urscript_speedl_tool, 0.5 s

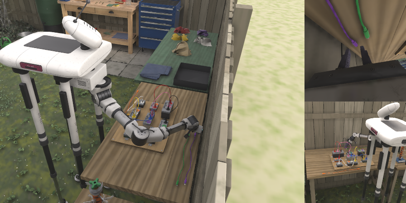R 350 1142 1288, 28 81 51, -88 0 48, 31. Base. Camera 1984, 2 57 82, 100 -4 0

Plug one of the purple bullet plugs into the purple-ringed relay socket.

speedl(in_tool([0.021, 0.000, 0.030, -0.01, 0.01, 0.00]), a=5)
rq_move(184)
set_base([0.000, 0.000, 0.000])
